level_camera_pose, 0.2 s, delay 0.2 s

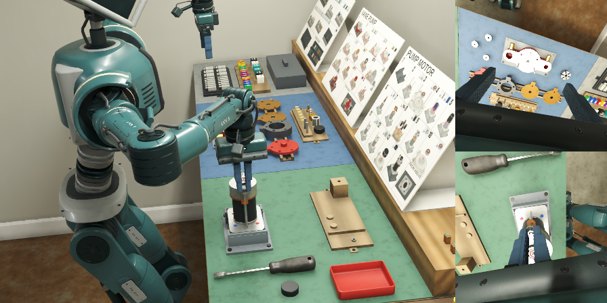R -15 683 1181, 0 100 0, -99 0 -15, 9. L -109 542 1815, 0 100 0, -16 0 99, 110. Base. Camera 845, -3 45 89, 100 8 0
R496671545500600500401500485009 L473636704500600500484500599110 B500500500

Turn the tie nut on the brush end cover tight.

R496671545500600500432500573007
